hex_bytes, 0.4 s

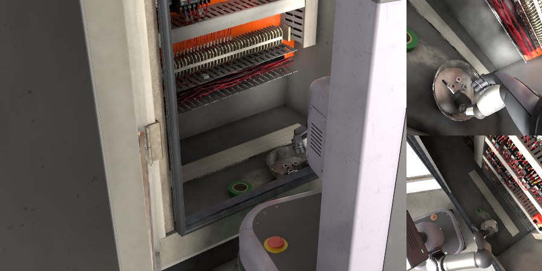R 233 883 1373, 3 100 1, -35 0 94, 44, tips 13 11 104, 18 67 105, 3 68 105, -11 68 102. Camera 1066, -2 51 86, 100 4 0

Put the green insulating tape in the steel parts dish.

8388077F07DC8108024CD7FF79680080186780080086F80080086C801
